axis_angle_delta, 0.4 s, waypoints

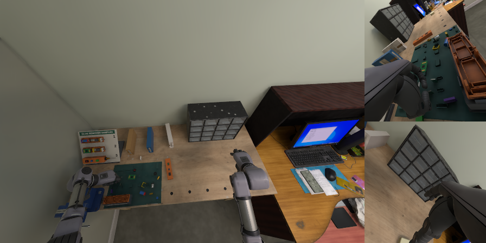R 445 -337 1108, 8 -22 -97, 100 -2 9, 96, tips 15 -12 123, 26 105 124, 5 106 125, -16 106 122, -40 102 103. L 456 424 910, 0 0 -100, -40 92 0, 0, tips 16 -35 107, 22 -55 107, 5 -44 73, -11 -40 65, -27 -38 58. Base. Camera 235 -7 1804, 61 -6 -79, -9 -100 0

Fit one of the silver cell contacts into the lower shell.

right position: 0.0 0.0 0.0; thumb: 0.0 0.0 0.0; index: 0.0 0.0 0.0; ring: 0.0 0.0 0.0
left position: 0.3 -0.4 -2.2; rotation: 0.13 -0.03 -0.99 2.2; gripper: 0.4; thumb: -0.1 0.2 0.2; index: 0.0 -0.6 0.3; middle: 0.0 0.0 0.1; ring: 0.0 0.0 0.1; little: 0.0 0.0 0.2
base: 0.0 0.0 0.0
